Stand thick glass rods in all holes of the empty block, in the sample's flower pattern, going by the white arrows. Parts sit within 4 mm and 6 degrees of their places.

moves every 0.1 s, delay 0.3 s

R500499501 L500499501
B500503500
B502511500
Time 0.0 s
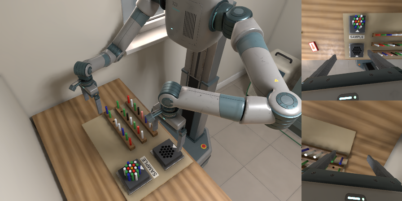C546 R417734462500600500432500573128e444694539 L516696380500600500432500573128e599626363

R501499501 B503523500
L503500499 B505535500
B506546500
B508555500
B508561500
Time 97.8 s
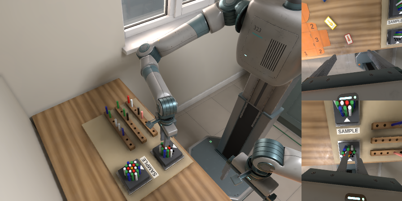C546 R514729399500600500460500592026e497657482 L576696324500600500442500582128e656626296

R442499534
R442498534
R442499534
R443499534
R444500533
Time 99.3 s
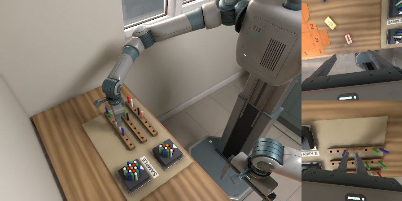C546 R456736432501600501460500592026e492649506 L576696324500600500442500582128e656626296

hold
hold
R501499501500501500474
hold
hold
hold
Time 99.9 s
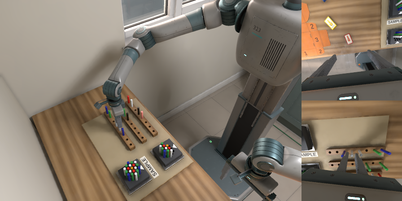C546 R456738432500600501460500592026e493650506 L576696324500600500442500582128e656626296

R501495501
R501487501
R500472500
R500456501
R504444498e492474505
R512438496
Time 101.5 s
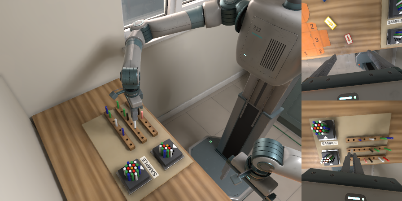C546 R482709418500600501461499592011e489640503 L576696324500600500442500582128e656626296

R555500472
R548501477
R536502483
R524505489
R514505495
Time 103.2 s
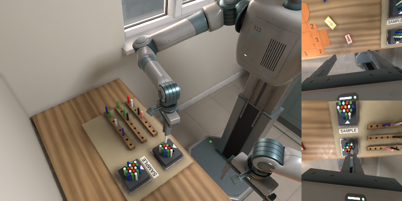C546 R517712399501600501461500592011e494648481 L576696324500600500442500582128e656626296

R500533501
R500525501e504509499
R501520502e503506499
R500515501e503505499
R500513502
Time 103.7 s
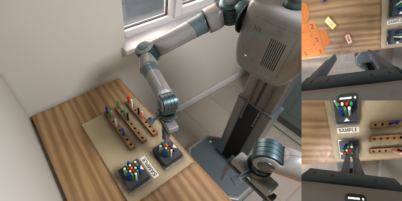C546 R517726399501600501461500592011e497655481 L576696324500600500442500582128e656626296

hold
hold
R500500501
hold
hold
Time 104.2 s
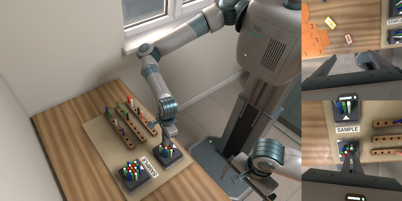C546 R517732399501600501461500592011e498658481 L576696324500600500442500582128e656626296

R501499501500500500515
hold
hold
hold
R498496502
R495491504
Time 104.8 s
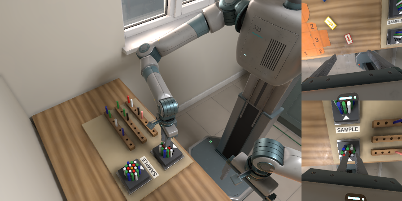C546 R517733399501600501461500592026e498658481 L576696324500600500442500582128e656626296

R485488508
R472489515
R458493521
R448496526
R442498527
R440499529
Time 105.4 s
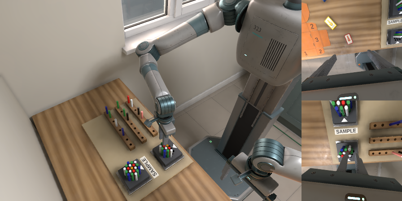C546 R513730401500600501461500592026e496656484 L576696324500600500442500582128e656626296

R440499529e493486523
R440499528e493485519
R441499528
R443499527
R448502525
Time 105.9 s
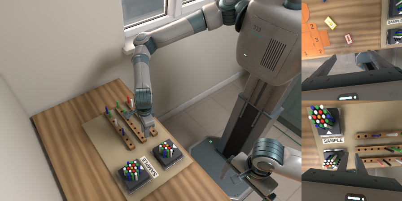C546 R490729411501600501461500592026e493651496 L576696324500600500442500582128e656626296

R455508522
R467515516
R480520511
R491520505
R498516502
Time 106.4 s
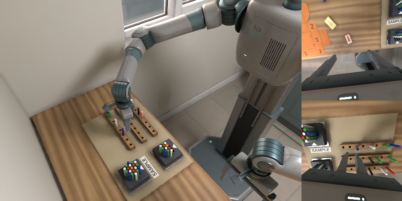C546 R467730421501600501461500592026e491647501 L576696324500600500442500582128e656626296

R500510501
R501505501
hold
R501500501
hold
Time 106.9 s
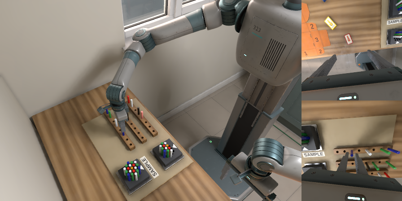C546 R461737424501600501461500592026e493650501 L576696324500600500442500582128e656626296

hold
R501499501500500500474
hold
hold
hold
R501494501
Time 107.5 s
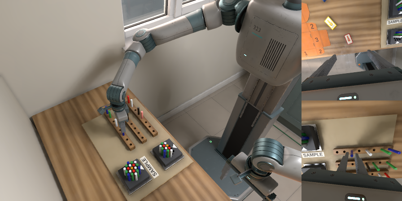C546 R461738424501600501461500592024e493650501 L576696324500600500442500582128e656626296

R501487501
R501472500
R501457500
R504444499e491473505
R511437497
R525442492
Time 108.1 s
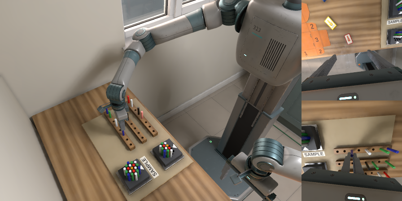C546 R462735424501600501461500592011e492649502 L576696324500600500442500582128e656626296

R542455485
R555471480
R563485476
R566493475
R567498474e503509473
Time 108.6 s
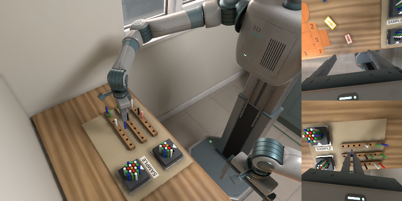C546 R468712422500600500461500592011e489639504 L576695324500600500442500582128e656626296

R566499475e503507470
R564500476
R558500478
R550501482
R538503486
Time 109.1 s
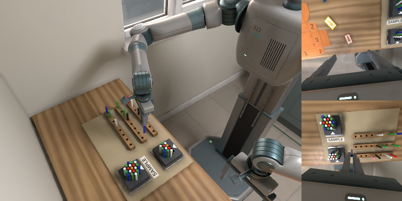C546 R494709411500600501461499592011e490641496 L576695324500600500442500582128e656626296

R526505491
R515505496
hold
hold
hold
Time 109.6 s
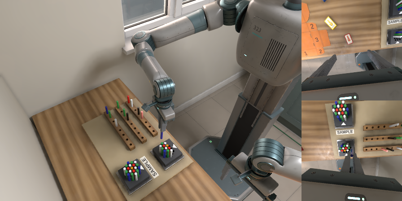C546 R513710403500600501461499592011e492645485 L576696324500600500442500582128e656626296

hold
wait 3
R500507501
R500516500
R500530500
R500539500
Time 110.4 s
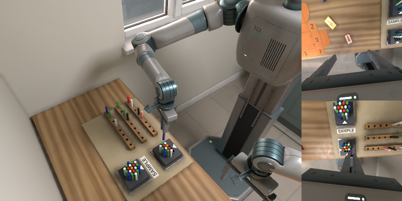C546 R515711403501600501461500592011e492646484 L576696324500600500442500582128e656626296

R501540502
R500534502
R501525502
R501519501
R501516501
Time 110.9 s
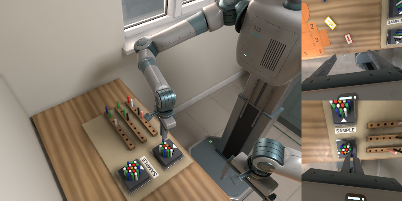C546 R515724402501600501461499592011e495652485 L576696324500600500442500582128e656626296

R500513501
hold
hold
hold
hold
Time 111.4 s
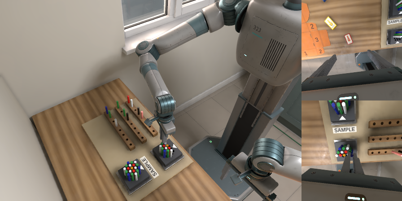C546 R515732402501600501461500592011e497657485 L576696324500600500442500582128e656626296

R501499501500500501515
hold
hold
hold
hold
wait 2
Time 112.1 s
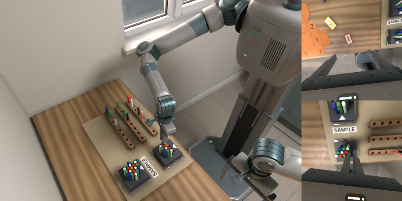C546 R515733402500600501461499592011e497657485 L576696324500600500442500582128e656626296

hold
R499497503
R496491506
R487488515e493488514
R475489527e490485527
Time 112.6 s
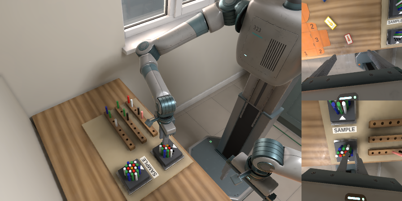C546 R515732402500600501461499592026e497657485 L576696324500600500442500582128e656626296

R464493538
R457496546
R453498550
R452499552
R452499552
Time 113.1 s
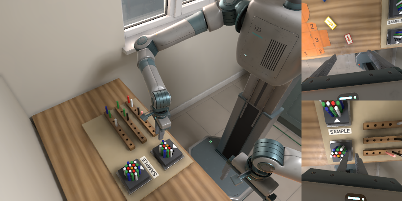C546 R508729409500600501461499592026e494653492 L576696324500600500442500582128e656626296

R452499551e499484545
R452499550
R452499551500500500500
R452499551
R453499550
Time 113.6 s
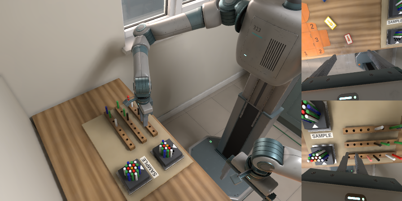C546 R488729429500600501460499592026e493648513 L576695324500600500442500582128e656626296

R457502547
R462506541
R471513531
R482520520e502503502
R492522510
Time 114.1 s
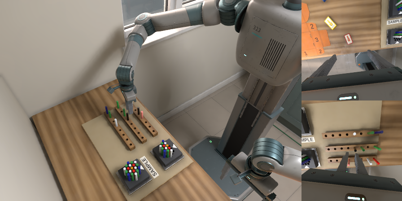C546 R468729450501600501460500592026e494642529 L576695324500600500442500582128e656626296

R498518504
R500511501
hold
hold
hold
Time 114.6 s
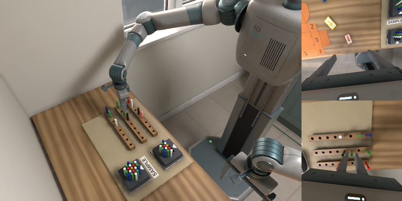C546 R460737458501600501461500592026e495643532 L576695324500600500442500582128e656626296

hold
hold
R501499500500500500474
hold
hold
hold
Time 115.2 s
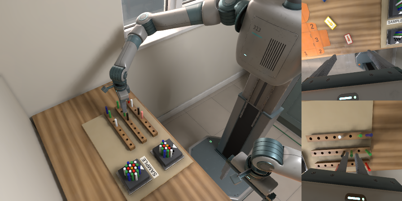C546 R460738458500600501460499592024e496644531 L576695324500600500442500582128e656626296

R501495500
R501487500
R501473501
R501457501
R504444498
R509437493
R520442482
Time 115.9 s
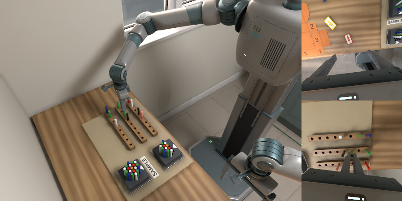C546 R460735458500600501460499592011e495643532 L576696324500600500442500582128e656626296

R531454471e491486484
R542471460e490494474
R548485454
R551493451
R552498450
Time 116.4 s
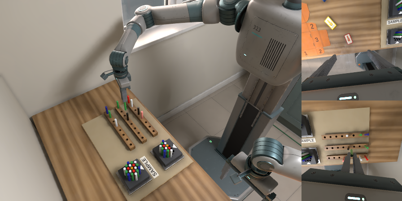C546 R465712454500600500461500592011e493635533 L576695325500600500442500582128e656626296

R552499450
R552499450
R552499451e497511448
R552499451e499510445
R552499451e501509443
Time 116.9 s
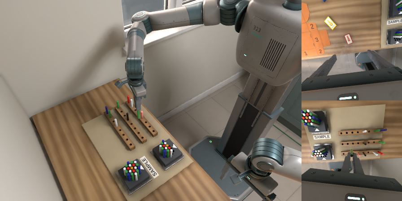C546 R485709434500600501461499592011e490637518 L576696324500600500442500582128e656626296

R552499451
R550499451
R548499453
R544500458
R538501465
